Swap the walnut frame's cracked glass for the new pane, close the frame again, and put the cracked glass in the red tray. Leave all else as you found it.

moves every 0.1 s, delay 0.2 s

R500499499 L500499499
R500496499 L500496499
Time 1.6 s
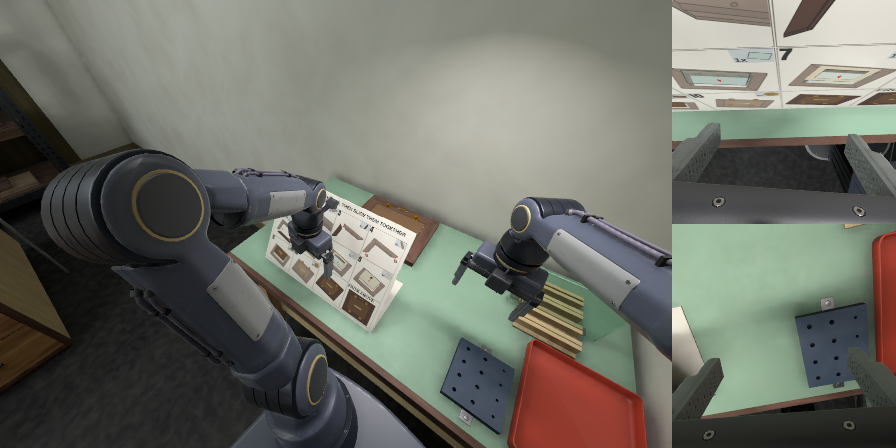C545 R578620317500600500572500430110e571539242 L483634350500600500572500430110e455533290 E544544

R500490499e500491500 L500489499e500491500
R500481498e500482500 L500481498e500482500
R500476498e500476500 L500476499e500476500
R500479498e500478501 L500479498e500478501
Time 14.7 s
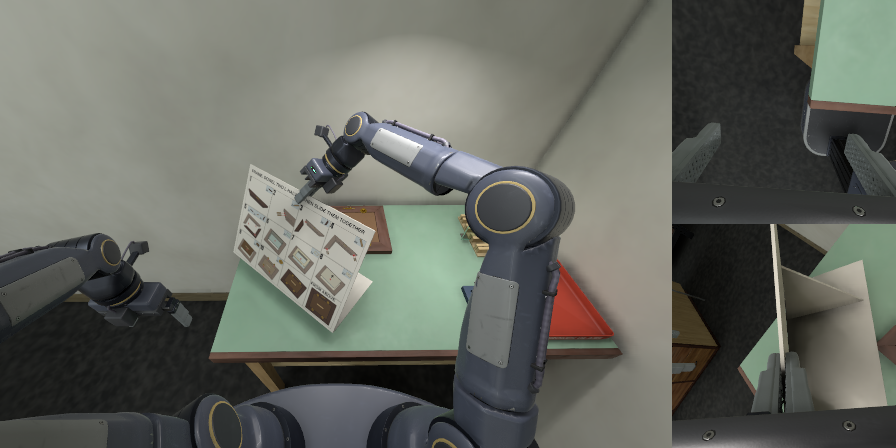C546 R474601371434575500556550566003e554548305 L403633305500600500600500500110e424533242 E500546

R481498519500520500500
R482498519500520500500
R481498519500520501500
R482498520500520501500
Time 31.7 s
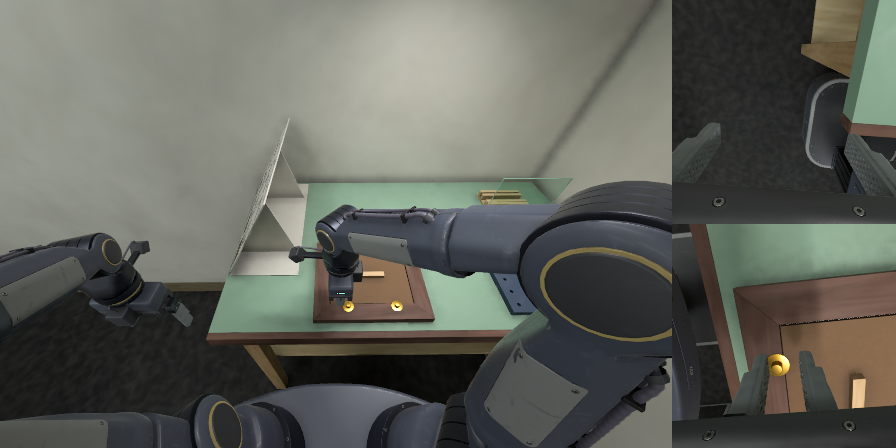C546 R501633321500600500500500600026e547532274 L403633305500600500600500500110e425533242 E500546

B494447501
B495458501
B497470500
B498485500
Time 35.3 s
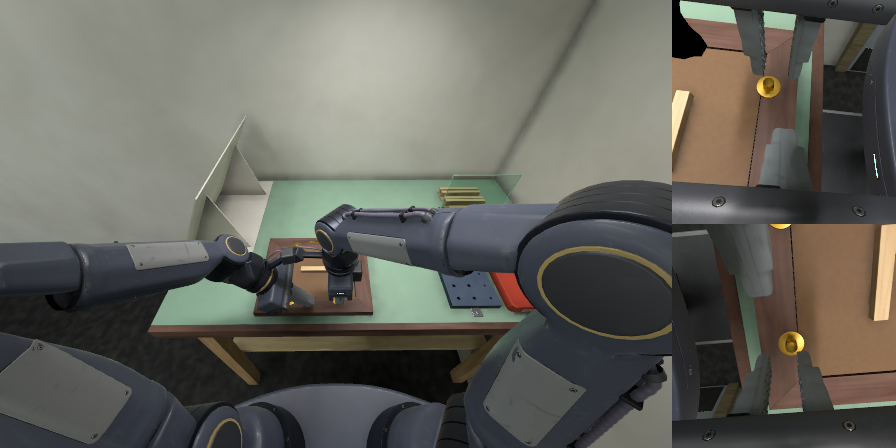C546 R501633321500600500499500600022e546532274 L485635318564577501502500400000e419536268 E500546

hold
hold
hold
L500499499
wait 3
R499507502 L500507500
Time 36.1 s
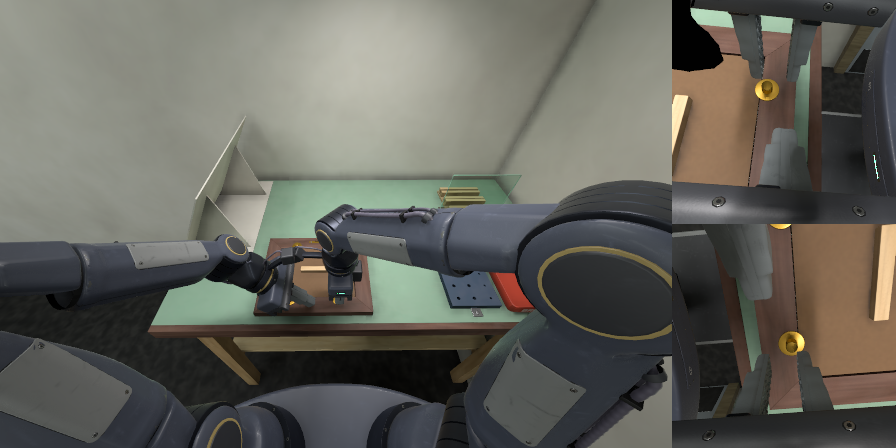C546 R501633321500600500499500600022e547532274 L485635318564576501501500400000e419536268 E500546

R498514505500499501500 L499514502500500501500
R498517506 L499515502
R499514503 L500511501
R500511500 L500508499
R500508499 L500506499
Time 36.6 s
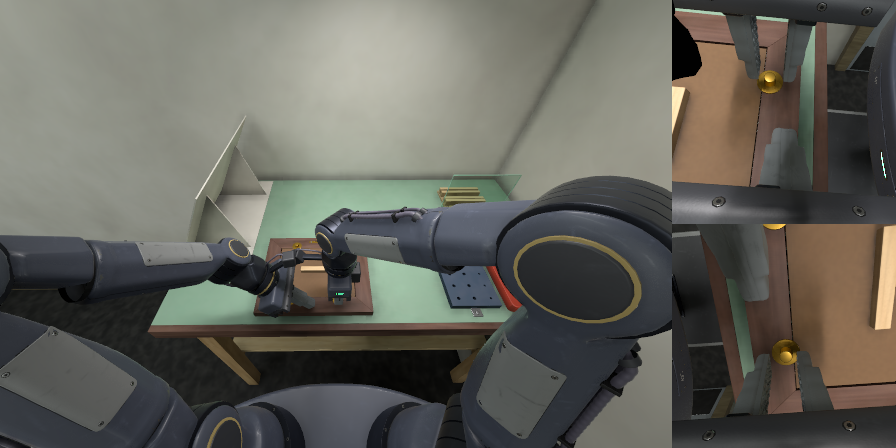C546 R500638323500600500498500600022e544533277 L485639319564577501501500400000e419537272 E500546

R501504499
R500502500
hold
hold
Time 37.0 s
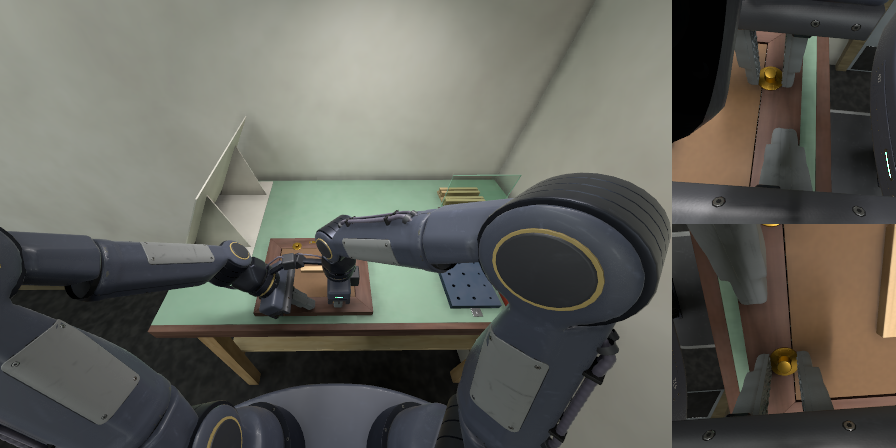C546 R500642323499600500498500600022e542534279 L485641319564577501501500400000e419537274 E500546

R500500500500500500478
hold
hold
hold
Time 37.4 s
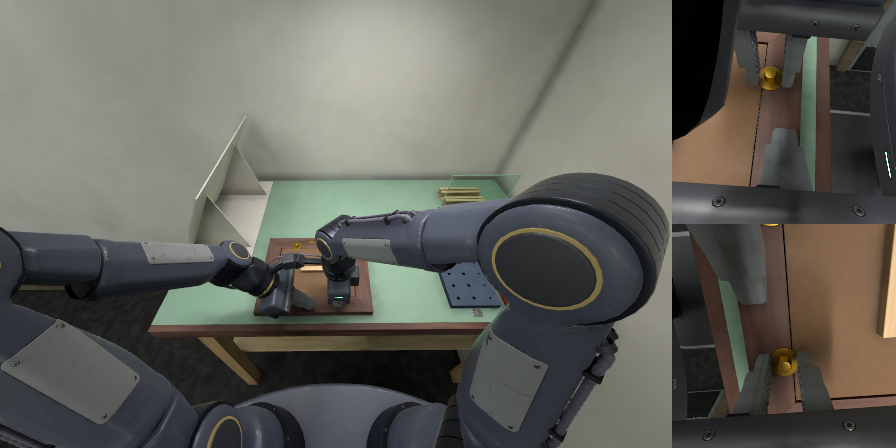C546 R500642324500600500498500600022e542534279 L485640319564576501501500400000e419538274 E500546

hold
hold
hold
hold
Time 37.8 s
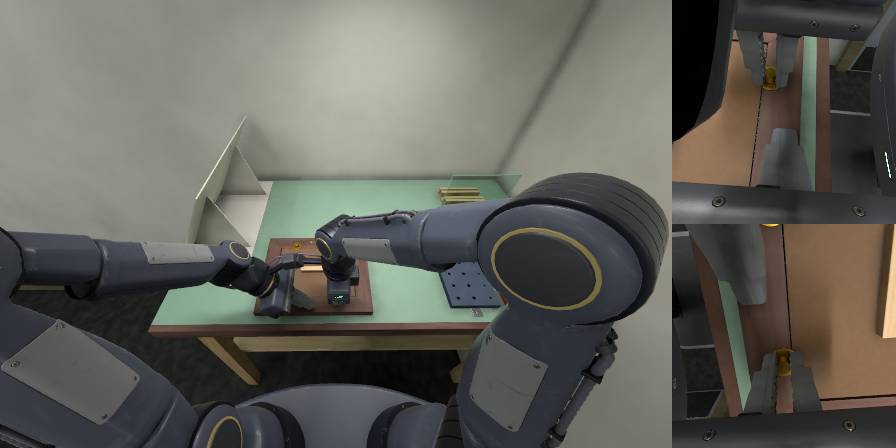C546 R500642324500600500498500600011e542534279 L485640319565576501501500400000e419538274 E500546

R501499500498500500500
R501498500496500500500
R501497500494500500500
R501496500493501500500
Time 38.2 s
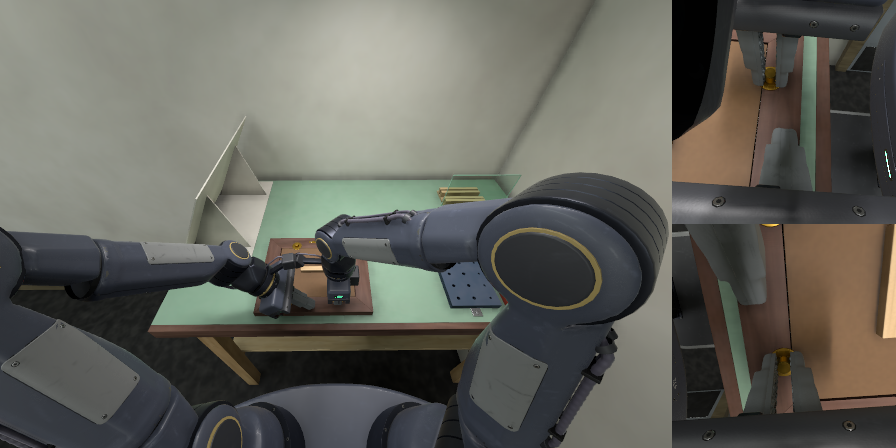C546 R500642324500600499498501600011e542534280 L485640319565576501501500400000e419538274 E500546

R501496500494501500500
R501495500496500500500
R501494500499500500500
R500492499503500500500
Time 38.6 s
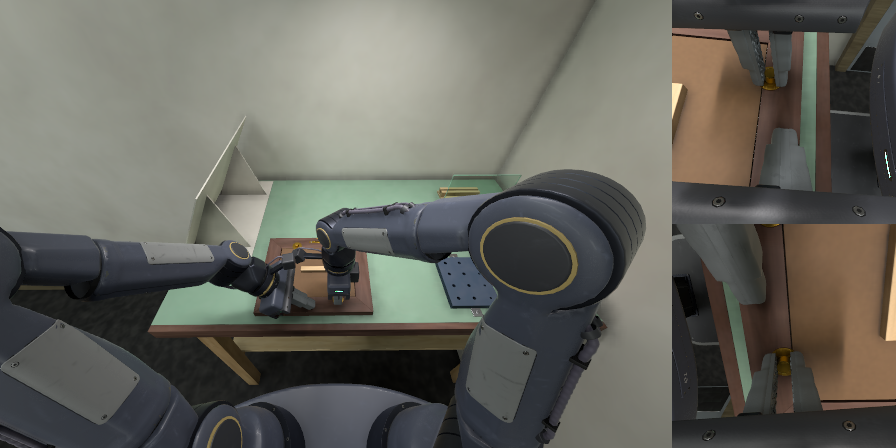C546 R500641323499600491499509600011e542535283 L485640319565576501501500400000e419537274 E500546

R500492499507500500500
R501488499508500500500
R507485499506500500500 L500501499
R516483499504500500500 L500497499
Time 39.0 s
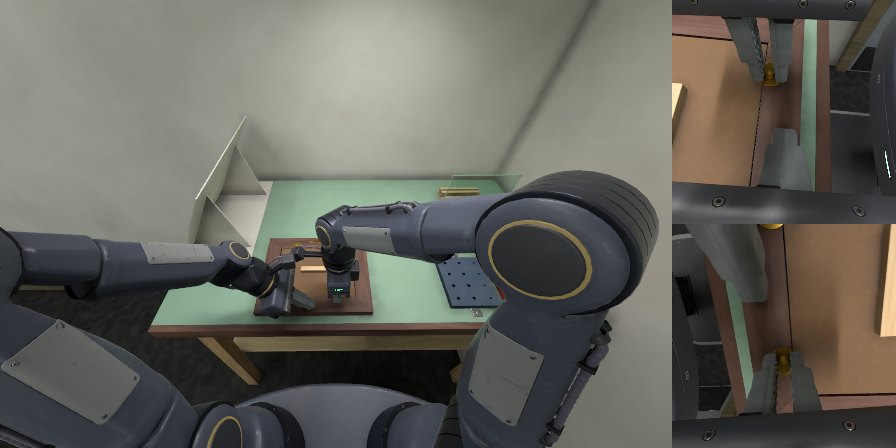C546 R500639323500600494499506600011e543534280 L485640319565576501501500400000e419537274 E500546

R529486499 L498490499
R541491499 L494484499
R550496499 L486484499
R555498499 L479489499
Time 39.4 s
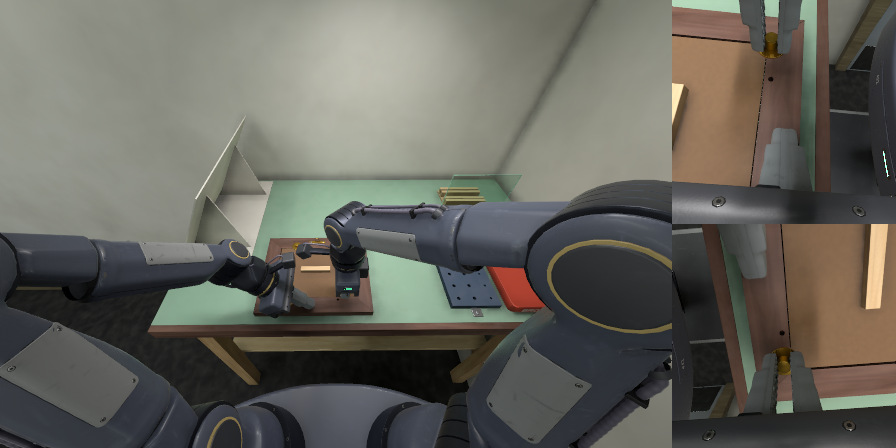C546 R506633323499600500499500600011e551532274 L484639319564577501501500400000e419537272 E500546

R556499499 L472495498
R558500499 L468498498
R557500499 L467500498
R556499499 L468501499
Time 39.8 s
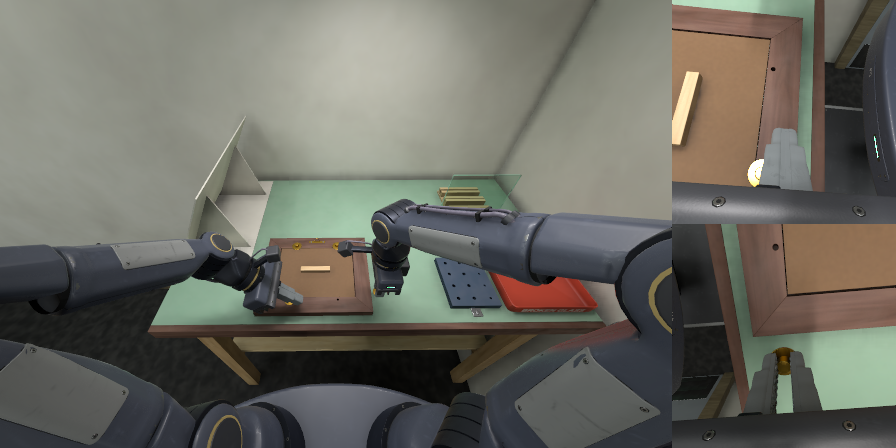C546 R527632323499600500499500600011e564531267 L476634319564577501501500400000e418535265 E500546

R555499499500501499500 L467501499
R556499499 L469500498
R555500499 L480500498
R554500499 L493500499
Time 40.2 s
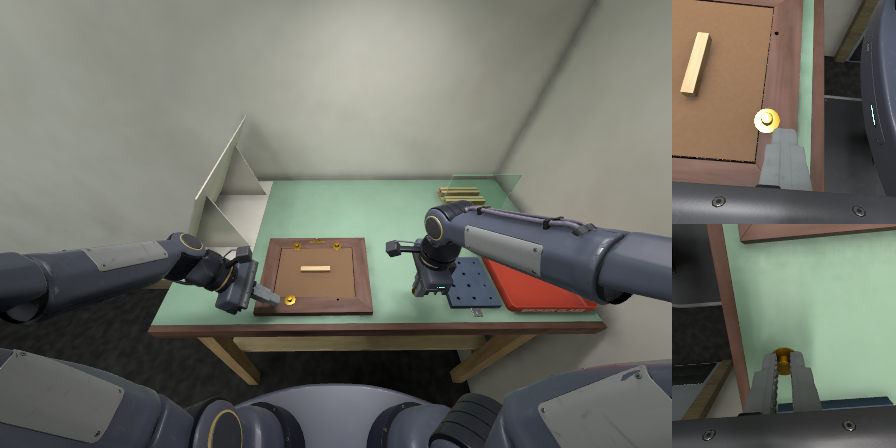C546 R551632323499600500499500600011e573532260 L462635318564577501501500400000e417535262 E500546

R550501499 L499500499
R545503499
R540505500
R535506500
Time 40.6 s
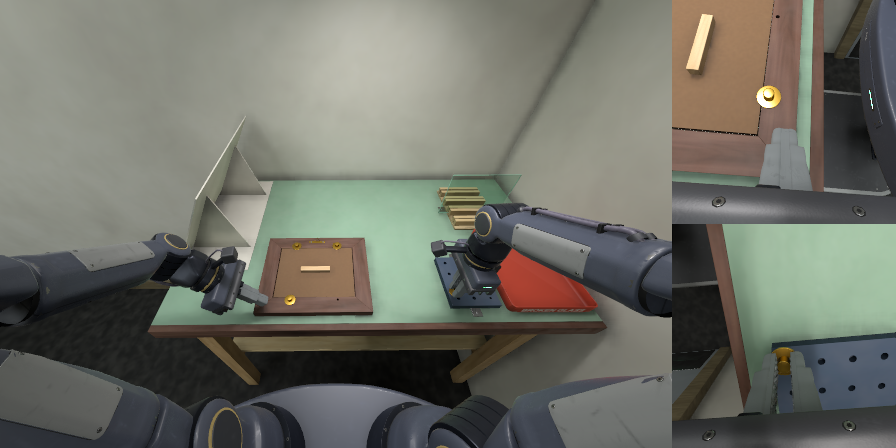C546 R573632323499600500499500600011e576533256 L457635318564577501501500400000e417535261 E500546

R520504500
R507501499
hold
hold
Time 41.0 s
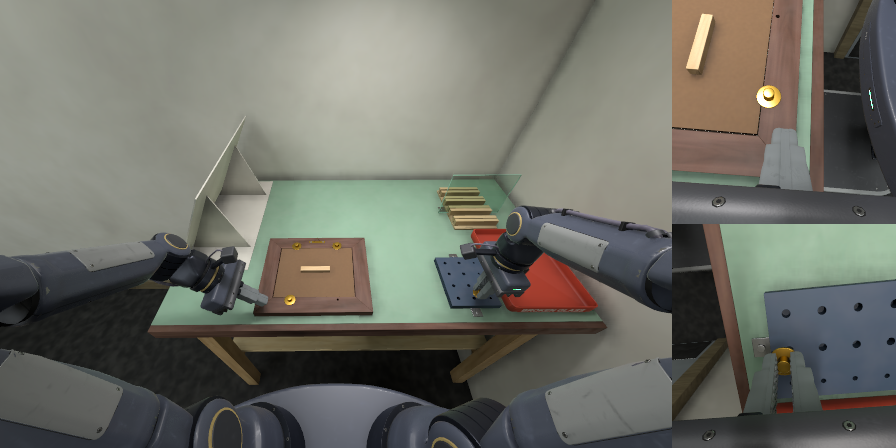C546 R586634323499600500500500600011e576533258 L457635318564577501501500400000e417535261 E500546

hold
hold
hold
R499500499
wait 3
R501505501
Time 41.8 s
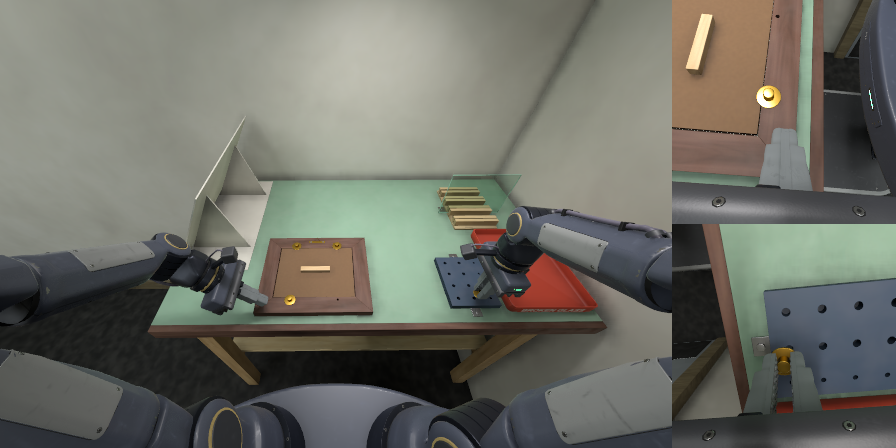C546 R586634323500600500500500600011e576533258 L457635318564577501501500400000e417535261 E500546

R501511503
R501513503
R501511501500499499500e494500512
R501508500
R500506500
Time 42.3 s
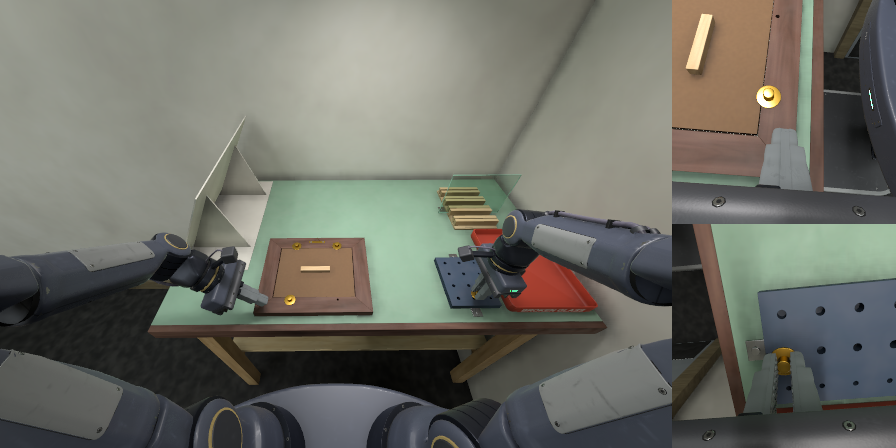C546 R586638324500600500499500600011e575534262 L457635318564577501501500400000e417535261 E500546

R500505499
R500505499
R500503499
hold
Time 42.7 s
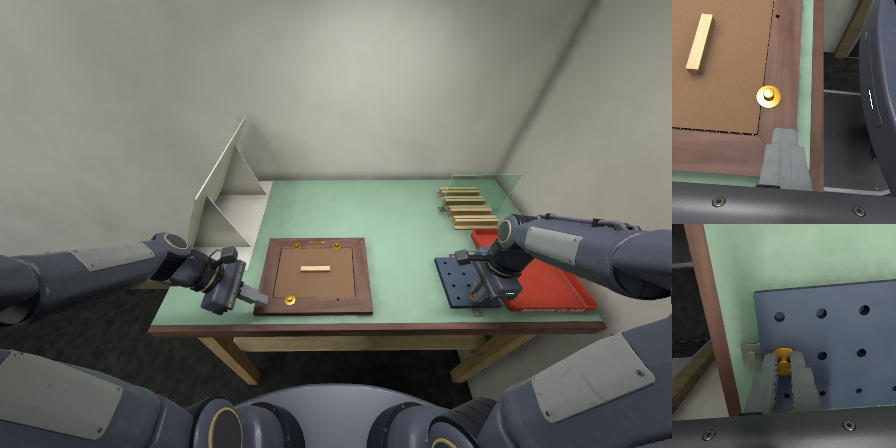C546 R587641325501600500499500600011e574533265 L457635318564577501501500400000e417535261 E500546

hold
hold
hold
R500499499500500500511
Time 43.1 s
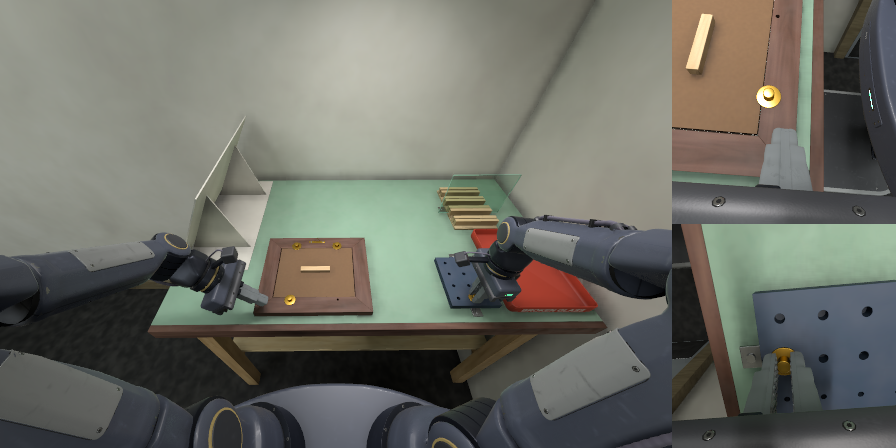C546 R587642325501600500499500600011e573534266 L457635318564577501501500400000e417535261 E500546

hold
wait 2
R500500499
hold
hold
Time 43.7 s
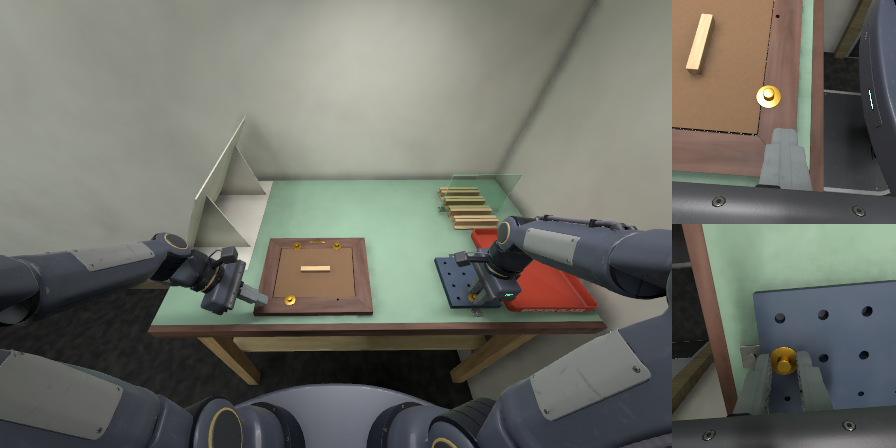C546 R587642325501600500499500600022e573534266 L457635318564577501501500400000e417535261 E500546

hold
R495488498
R489477497
R477474497
R464479496500501501500
R453488496
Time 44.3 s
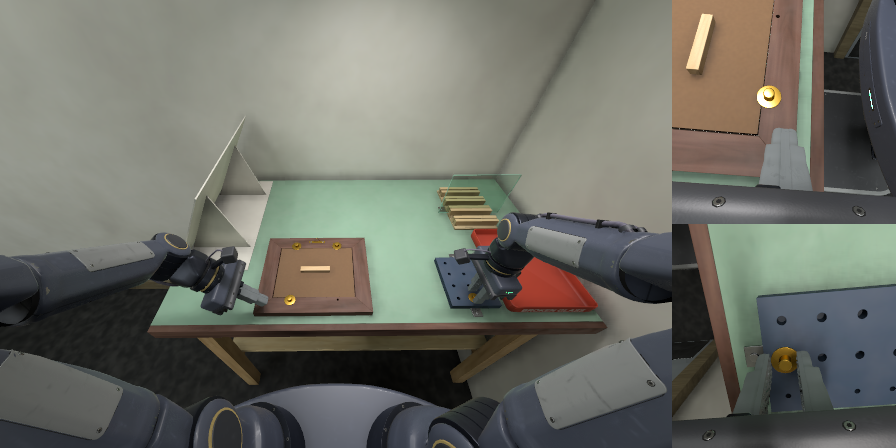C546 R585638324501600500499500600022e574533262 L457635318564577501501500400000e417535261 E500546

R447494497
R444498498
R442500498
R442500498
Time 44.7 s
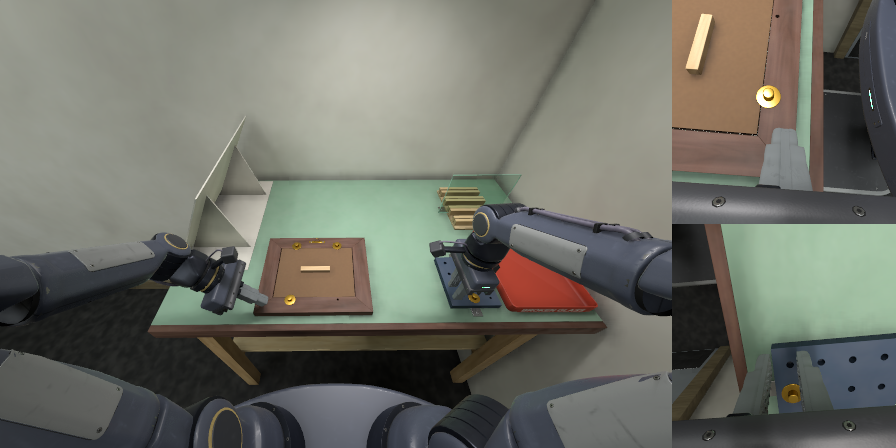C546 R567632323500600500500500600022e575533257 L457635318564577501501500400000e417535261 E500546

R443500498
R443500498
R444500498
R443500498e470497517
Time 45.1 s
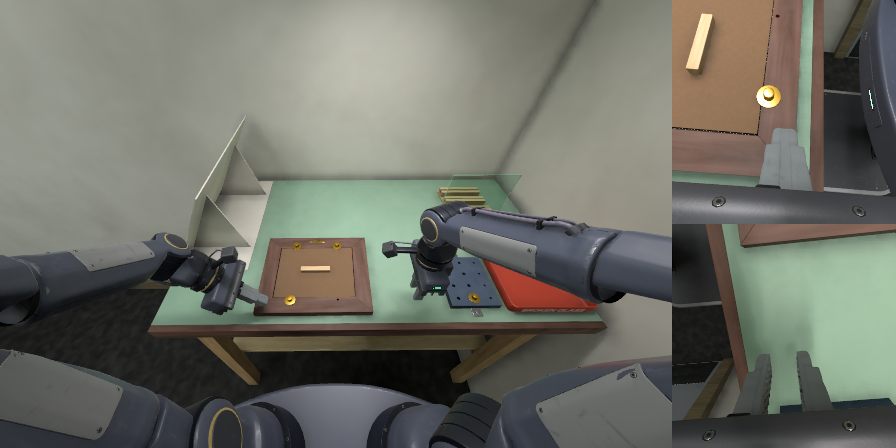C546 R544632323500600500500500600022e570532262 L457635318564577501501500400000e417535261 E500546

R444500498
R442501498
R444501499
R443500499
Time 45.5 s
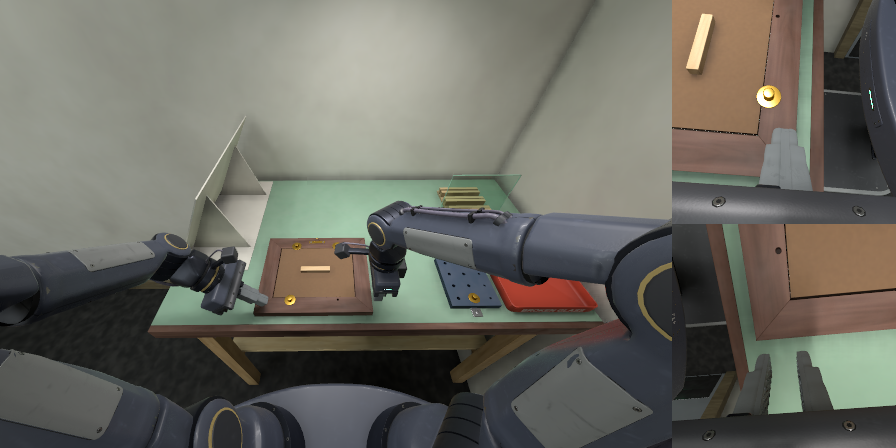C546 R520633323500600500500500600022e559531269 L457635318564577501501500400000e417535261 E500546

R443500498
R444500498
R445500498e460508509
R444500498
